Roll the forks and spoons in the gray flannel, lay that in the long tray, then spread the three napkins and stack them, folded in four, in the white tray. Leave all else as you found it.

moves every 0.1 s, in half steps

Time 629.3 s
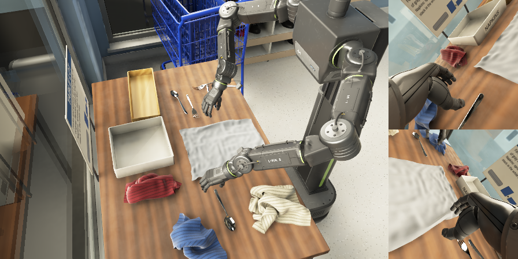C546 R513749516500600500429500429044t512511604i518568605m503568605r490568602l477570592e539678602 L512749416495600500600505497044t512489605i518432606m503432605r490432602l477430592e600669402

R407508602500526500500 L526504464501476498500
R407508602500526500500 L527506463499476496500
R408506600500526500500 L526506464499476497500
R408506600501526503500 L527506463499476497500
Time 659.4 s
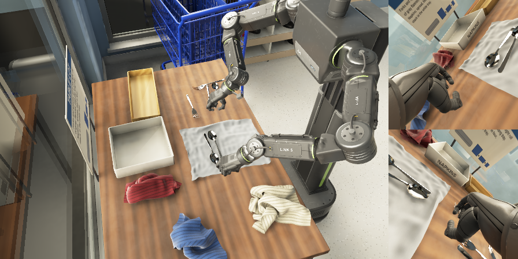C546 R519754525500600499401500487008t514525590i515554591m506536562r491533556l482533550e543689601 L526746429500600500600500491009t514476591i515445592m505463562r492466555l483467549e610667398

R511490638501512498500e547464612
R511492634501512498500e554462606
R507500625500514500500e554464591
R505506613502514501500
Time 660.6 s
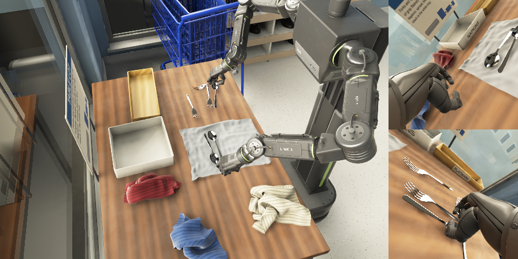C546 R521758572500600500400500507008t514525590i515554591m506536562r491533556l482533550e564677634 L526746430500600500600500491009t514476591i515445592m505463562r492466555l483467549e609667398

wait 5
R503500499
hold
hold
hold
R500504500
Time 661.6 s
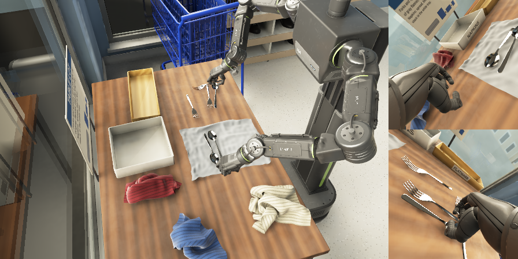C546 R521758572500600500400500508008t514525590i515554591m506536562r491533556l482533550e564677634 L526746430500600500600500491009t514476591i515445592m505463562r492466555l483467549e609667398

R500510500500498500500
R500520500500496500500
R500528500500492500500
R500532500
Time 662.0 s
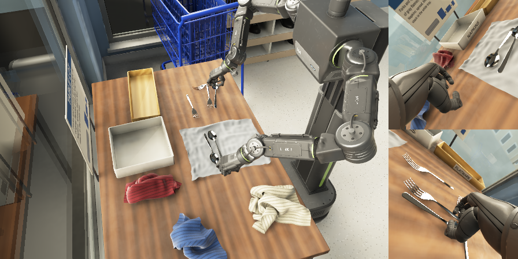C546 R520761572500600500400500506008t514525590i515554591m506536562r491533556l482533550e564678633 L526746430500600500600500491009t514476591i515445592m505463562r492466555l483467549e609667398

R500530500500494500500
R502526501
R502522501
R502518501
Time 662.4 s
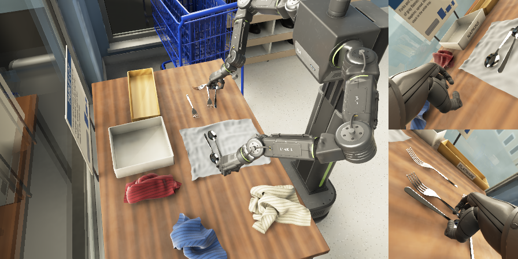C546 R520766572500600500400500503008t514525590i515554591m506536562r491533556l482533550e563680632 L526746430500600500600500491009t514476591i515445592m505463562r492466555l483467549e609667398

R502516501
R502512501
R502510501
hold
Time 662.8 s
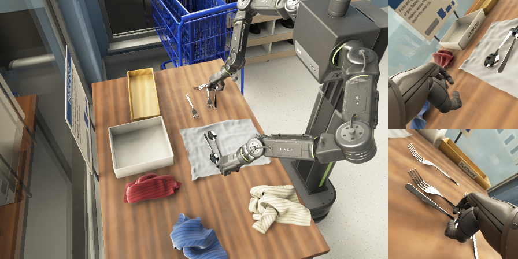C546 R520768572500600500400500503008t514525590i515554591m506536562r491533556l482533550e563681631 L526746430500600500600500491009t514476591i515445592m505463562r492466555l483467549e609667398

hold
hold
hold
Rt500504501i500496501
hold
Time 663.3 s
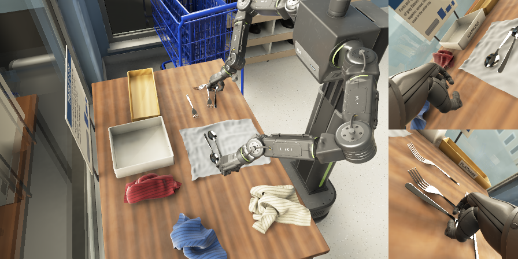C546 R520769572500600500400500503007t514525590i515553592m506536562r491533556l482533550e563682631 L526746430500600500600500491009t514476591i515445592m505463562r492466555l483467549e609667398

Rt500504500i500495500
Ri501494500
Ri501494500
Rt500502500i501495500
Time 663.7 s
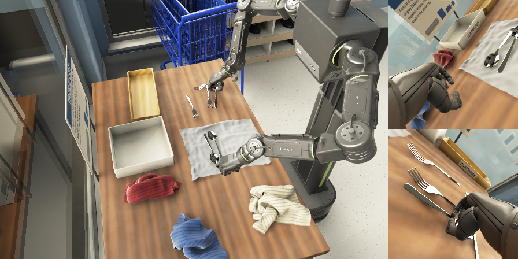C546 R520769572500600500400500503000t514529590i516546592m506536562r491533556l482533550e563682631 L526746430500600500600500491009t514476591i515445592m505463562r492466555l483467549e609667398

Rt500503500i500496499
Rt500499500i500499499
Rt501502499i501497498m500500499r500500499
Rt501503498i501495497m500500497r500500497l500500498
Ri501496498l501500498
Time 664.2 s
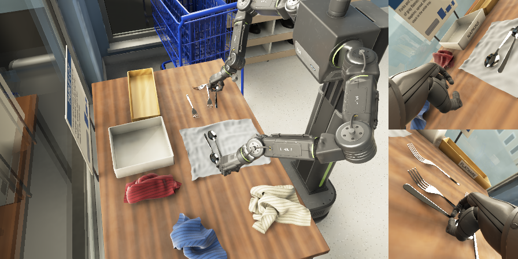C546 R520769572500600500400500503000t515530590i516544591m506536561r491534555l482533549e563682631 L526746430500600500600500491009t514476591i515445592m505463562r492466555l483467549e609667398

Rt500504498i500496498m500500497
Rm500500497r500500498l501501498
Rr500500498l500500498
Rm500500497r500500498l500500498
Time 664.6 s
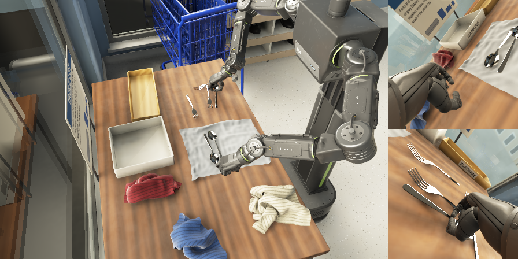C546 R520769572500600500400500503000t515530590i516544591m506536557r491533552l482533546e563682631 L526746430500600500600500491009t514476591i515445592m505463562r492466555l483467549e609667398

Rr500500498l500500498
hold
Rm500501499r500501498l500501499
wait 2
R502498501
R502494501e494494498
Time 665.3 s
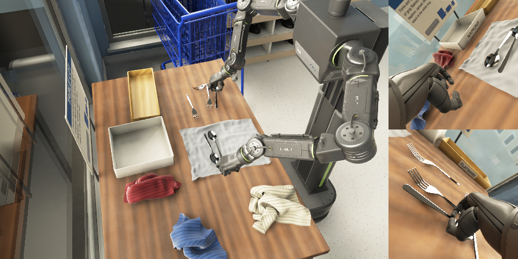C546 R520769572500600500400500503000t515530590i516544591m506537555r492534549l482534544e563682631 L526746430500600500600500491009t514476591i515445592m505463562r492466555l483467549e609667398

R502488501
R500482500
R502480501
R502478501
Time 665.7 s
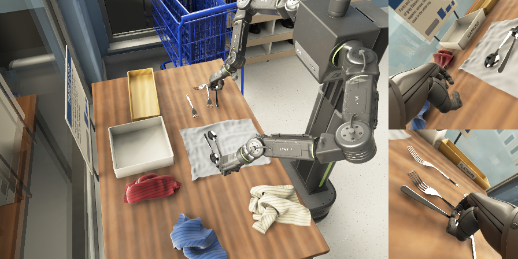C546 R520766572500600499400500503000t514530590i516543591m506537555r492534549l482534544e563680632 L526746430500600500600500491009t514476591i515445592m505463562r492466555l483467549e609667398

R502476501
R502476501
R502476501
R502478501
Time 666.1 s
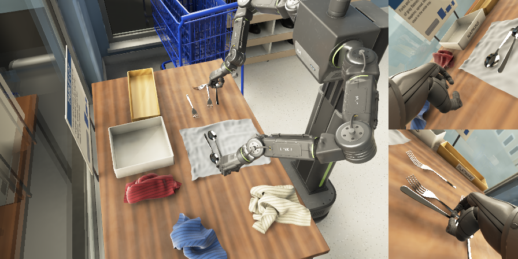C546 R520763572500600500400500503000t514530590i516543591m506537555r492534549l482534544e564678633 L526746430500600500600500491009t514476591i515445592m505463562r492466555l483467549e609667398

R500478500
R500478500
R500482500
R502488501
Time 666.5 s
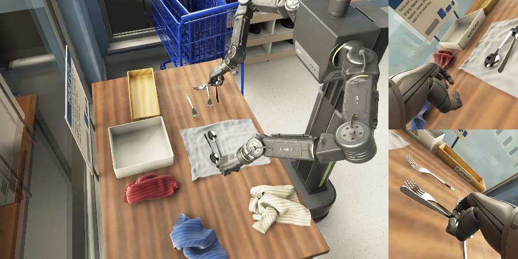C546 R520759572500600500400500503000t514530590i516543591m506537555r492534549l482534544e564677634 L526746430500600500600500491009t514476591i515445592m505463562r492466555l483467549e609667398

hold
hold
R502498501t501505497i501497499r500501499l500500499
hold
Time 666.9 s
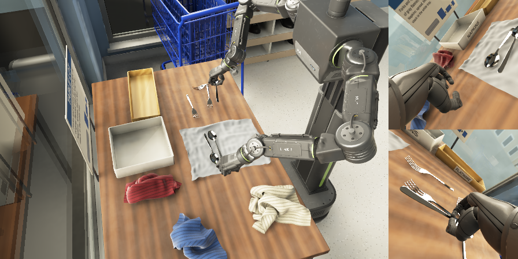C546 R520759572500600500400500503000t514530590i516543591m506537555r492534549l482534544e564676634 L526746430500600500600500491009t514476591i515445592m505463562r492466555l483467549e609667398

hold
R502496494
R500494487
R500492475
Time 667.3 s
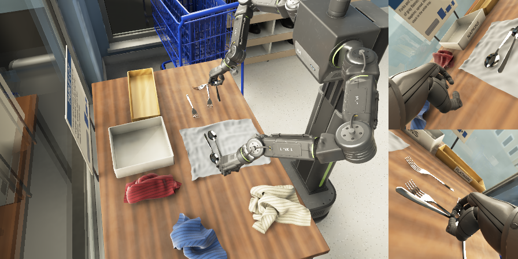C546 R520758571500600500400500503000t514531590i517544592m506537555r492535548l482534544e564677634 L526746430500600500600500491009t514476591i515445592m505463562r492466555l483467549e609667398

R499490464
R497488453500498500500
R496488442500496500500
R495492431500494500500e457518457
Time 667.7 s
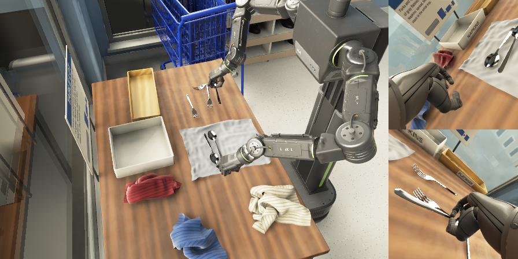C546 R519757564501600500400501502000t515531590i517544592m506537555r492535548l482534544e560679630 L526746430500600500600500491009t514476591i515445592m505463562r492466555l483467549e609667398

R496494423500494500500
R497496419500492500500
R498498417500492500500
R496498417499490502500
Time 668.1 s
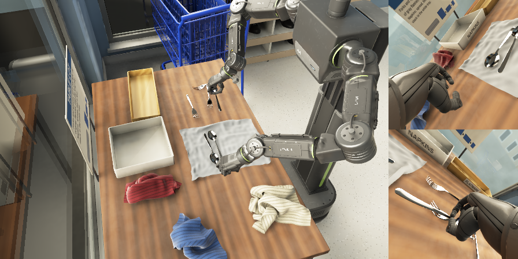C546 R518756551501600500400501498000t515531590i517544592m506537555r492535548l482534544e553683621 L526746429500600500600500491009t514476591i515445592m505463562r492466555l483467549e609667398

R496498415499490502500
R498498415499490502500e461520432
R498498417500492500500
R498498417500492500500
